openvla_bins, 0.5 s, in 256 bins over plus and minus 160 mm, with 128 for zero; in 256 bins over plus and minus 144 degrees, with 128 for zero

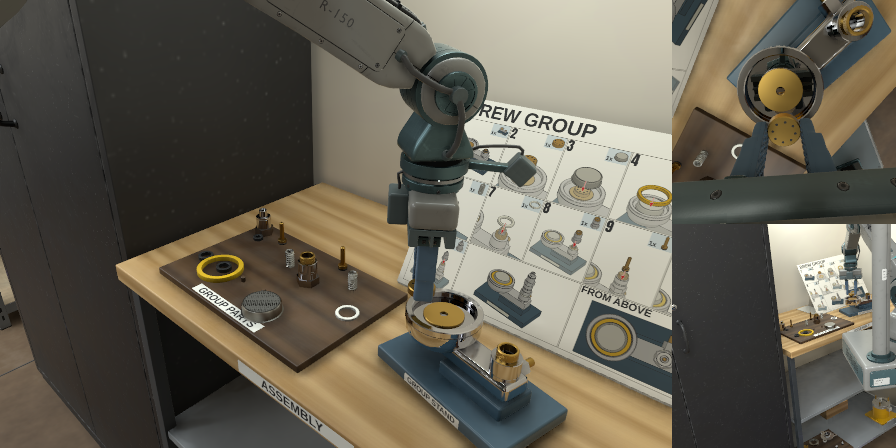R 100 65 628, -1 89 45, -10 44 -89, 30. Camera 468, 0 -89 -45

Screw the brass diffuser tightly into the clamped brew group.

133 133 130 128 127 127 1
